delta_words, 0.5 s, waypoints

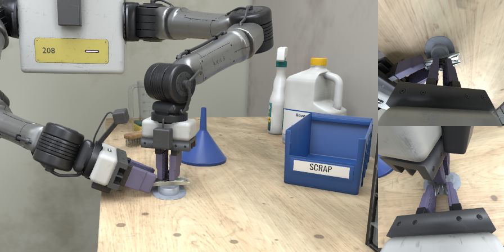R -77 251 748, 90 39 18, 20 0 -98, 26. L -34 238 757, 0 100 0, 96 0 -26, 13. Camera 277, 0 19 98, 100 -2 0

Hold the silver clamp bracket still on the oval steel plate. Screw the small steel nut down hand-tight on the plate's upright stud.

R right 0 tipaway 0 close 5 L right 0 ccw 23 open 15
